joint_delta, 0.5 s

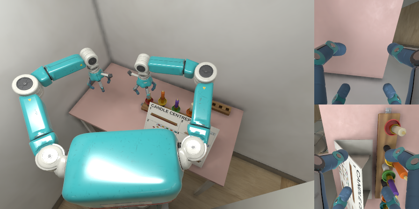R joints 104 42 -83 96 109 -85 148, 437 -88 338, 0 0 -100, 26 -97 0, 70, tips 0 -42 123, 41 0 123, 0 42 123, -41 0 123. L joints 101 49 -86 86 -72 86 -101, 504 170 334, 1 0 -100, -92 -39 -1, 78, tips 0 45 123, 45 0 123, 0 -45 123, -45 0 123. Torso joints 546. Base. Camera -198 -112 1177, 54 -4 -84, -7 -100 0

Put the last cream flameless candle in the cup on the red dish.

done
